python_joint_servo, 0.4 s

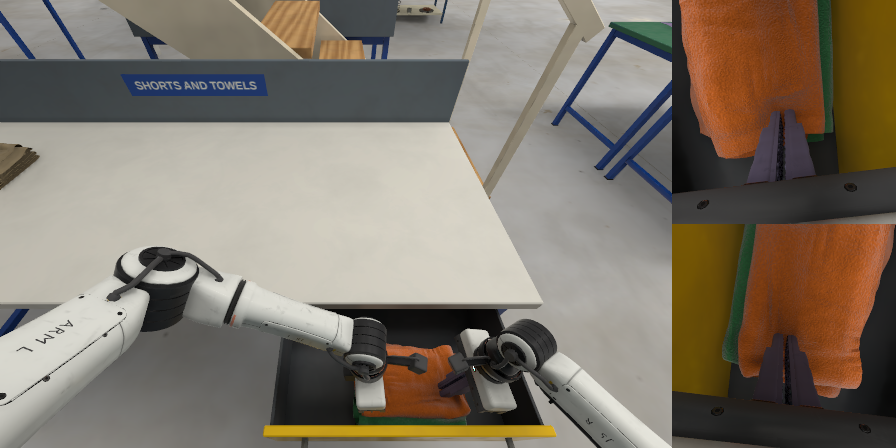R joints -12 38 -21 111 -139 82 -62, 263 -242 666, -7 19 -98, 100 0 -7, 4. L joints 59 1 -114 87 -119 60 8, 263 -76 665, -7 -12 -99, -100 0 7, 4. Torso joints 390. Base. Head 0 49. Camera 147 0 1356, 65 0 -76, 0 -100 0
right.servo_j([-0.212, 0.661, -0.362, 1.940, -2.428, 1.435, -1.086])
right.gripper.move(0.004)
left.servo_j([1.024, 0.010, -1.994, 1.511, -2.082, 1.045, 0.147])
left.gripper.move(0.004)
torso.move(0.390)
base.move(0.000, 0.000, 0.000)
head.move(-0.001, 0.860)

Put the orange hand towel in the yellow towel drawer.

right.servo_j([-0.195, 0.656, -0.367, 1.924, -2.437, 1.419, -1.093])
right.gripper.move(0.007)
left.servo_j([1.028, 0.004, -1.996, 1.491, -2.092, 1.043, 0.140])
left.gripper.move(0.007)
